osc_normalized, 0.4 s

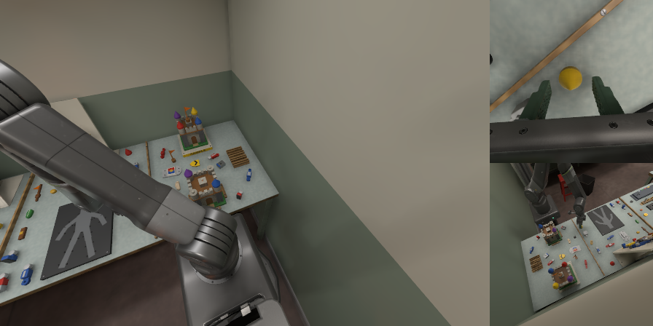R 366 256 37, 0 0 -100, -82 57 0, 54. Base. Camera -99 -28 744, 58 -25 -77, -39 -92 0

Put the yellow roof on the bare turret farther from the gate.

[0.002, -0.006, -0.128, 0.000, 0.000, 0.000, 0.03, 0.000, 0.000, 0.000]
